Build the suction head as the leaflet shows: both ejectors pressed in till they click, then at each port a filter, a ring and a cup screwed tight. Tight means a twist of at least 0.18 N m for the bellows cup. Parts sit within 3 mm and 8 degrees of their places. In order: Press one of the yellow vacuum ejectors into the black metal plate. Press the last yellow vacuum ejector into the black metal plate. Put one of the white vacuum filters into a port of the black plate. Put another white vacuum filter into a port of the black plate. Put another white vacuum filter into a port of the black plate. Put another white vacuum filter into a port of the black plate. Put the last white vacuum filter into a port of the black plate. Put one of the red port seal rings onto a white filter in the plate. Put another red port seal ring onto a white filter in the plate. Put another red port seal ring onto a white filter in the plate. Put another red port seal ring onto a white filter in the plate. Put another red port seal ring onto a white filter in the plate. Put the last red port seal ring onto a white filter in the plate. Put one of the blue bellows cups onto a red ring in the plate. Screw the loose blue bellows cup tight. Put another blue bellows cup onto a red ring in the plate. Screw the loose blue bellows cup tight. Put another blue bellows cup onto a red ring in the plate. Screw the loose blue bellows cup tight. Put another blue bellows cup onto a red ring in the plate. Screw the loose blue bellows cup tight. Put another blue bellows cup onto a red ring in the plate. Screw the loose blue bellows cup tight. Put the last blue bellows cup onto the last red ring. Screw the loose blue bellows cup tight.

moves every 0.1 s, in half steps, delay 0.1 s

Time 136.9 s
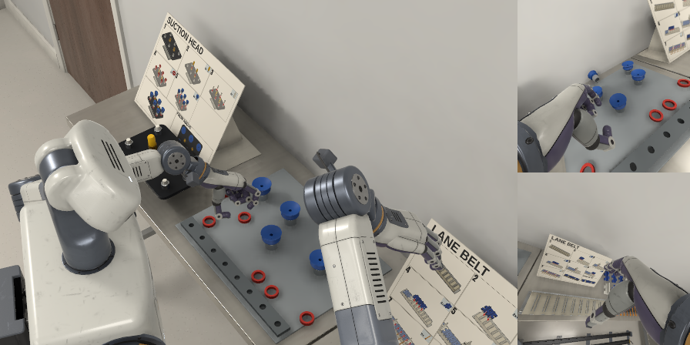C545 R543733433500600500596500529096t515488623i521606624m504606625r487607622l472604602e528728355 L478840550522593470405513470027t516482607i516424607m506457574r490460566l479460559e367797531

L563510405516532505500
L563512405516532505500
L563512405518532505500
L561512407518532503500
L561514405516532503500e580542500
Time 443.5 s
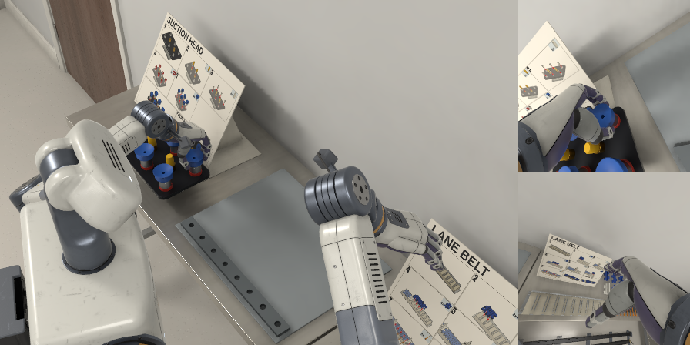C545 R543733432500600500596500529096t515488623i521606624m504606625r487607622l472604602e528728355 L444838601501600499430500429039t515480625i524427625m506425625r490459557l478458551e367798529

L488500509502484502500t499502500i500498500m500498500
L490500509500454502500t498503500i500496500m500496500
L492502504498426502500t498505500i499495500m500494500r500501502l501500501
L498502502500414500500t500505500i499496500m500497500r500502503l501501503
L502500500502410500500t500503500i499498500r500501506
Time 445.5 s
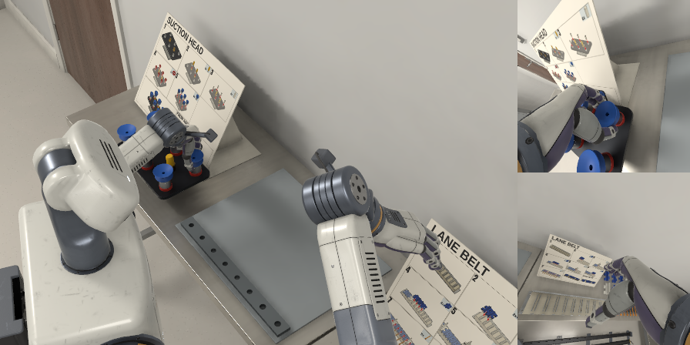C545 R542733433500600500596500529096t515488623i521606624m504606625r487607622l472604602e528728355 L442838602499600500477499403037t521481625i523426626m505432624r491460560l479461554e376807526

hold
Lt492478495l500499498
Lr499499499
L500500500500502500500
Lt495482496i500511498m500505499l500499499
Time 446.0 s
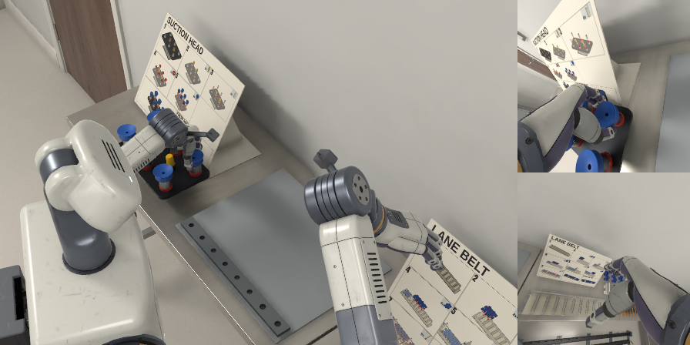C545 R542733433500600500596500529096t515488623i521606624m504606625r487607622l472604602e528728355 L442838602499600500485499401038t517481625i523426625m506430624r490459557l479459551e377808525

Lt498492499i500505500m500502500l500499500
Lt500501500i500499500m500499500r501501500l500500501
Lt500503500i500497500m500497500l500501501
Lt500504500i500495500m500495500
Lt499509499i500490499m500488500r500500503l501501502
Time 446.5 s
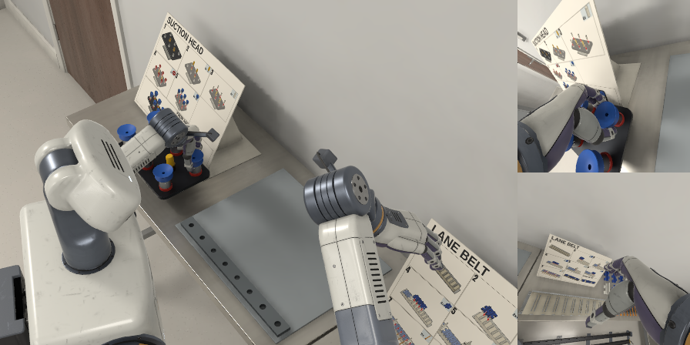C545 R543733433500600500596500529096t515488623i521606624m504606625r487607622l472604602e528728355 L442838602499600500484500401043t517484625i523424626m506428624r491459557l478459552e377808525

Lt498507500i500493500r500501504l501502503
L500500500t498504500i500496500m500493501l501501505
Lr499500505
Li500501500
Lm501500500r499499503l500500502
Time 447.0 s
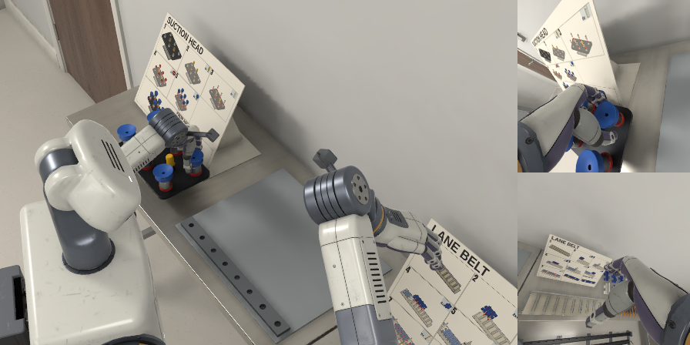C545 R543733433500600500596500529096t515488623i521606624m504606625r487607622l472604602e528728355 L442838602499600500484499401059t515491625i523416626m506417625r490460563l479461557e377808525

Lr500500502l500500502
L500498500r500500502
L500482500
L500460500l500500501
L500432498
L500412494
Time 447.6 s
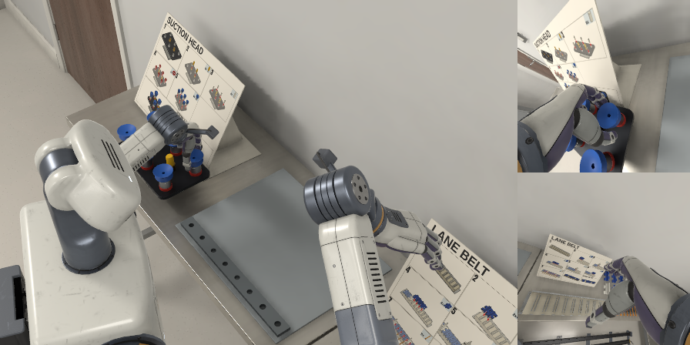C545 R543733433500600500596500529096t515488623i521606624m504606625r487607622l472604602e528728355 L442834602499600500484500401059t515490625i523417626m507417625r490460566l479461559e377807526

L497404480500502500500
L492412462500504500500e489480515
L485430439500506500500e480490497
L482444421500506500500e477500481
L479462411498506498500e476508467
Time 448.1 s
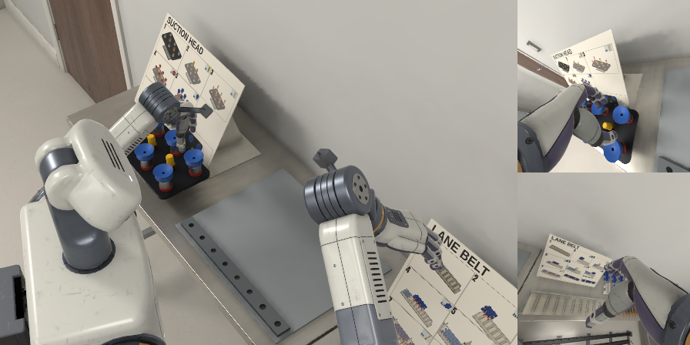C545 R543734433500600500596500529096t515488623i521606624m504606625r487607622l472604602e528728355 L440811593499600501481500402058t515490625i523417626m507417625r490460566l478461560e374803529

L479474409
L482484423498504500500
L487490441
L492496466
hold
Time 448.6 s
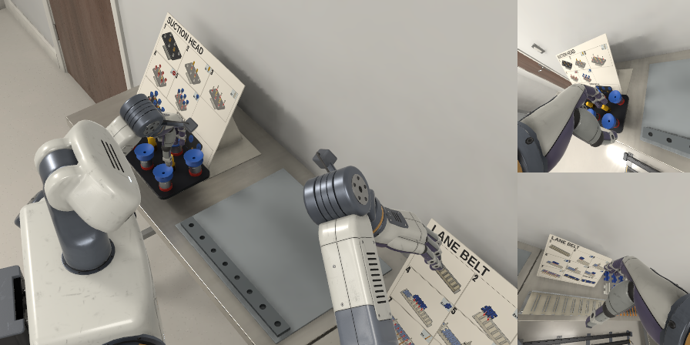C545 R543733432500600500596500529096t515488623i521606624m504606625r487607622l472604602e528728355 L436805574500600500478500403058t515490625i523417626m507417625r490460566l478461560e369806521

hold
L500500502
hold
hold
hold
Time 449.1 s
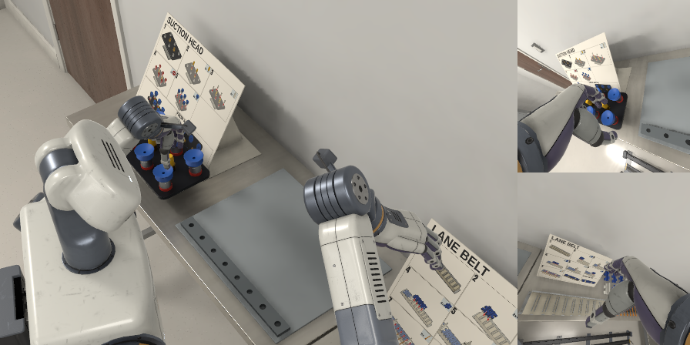C545 R543733433500600500596500529096t515488623i521606624m504606625r487607622l472604602e528728355 L436805573500600500478500403058t515490625i523417626m507417625r490460566l478461560e369806521

hold
hold
hold
hold
hold
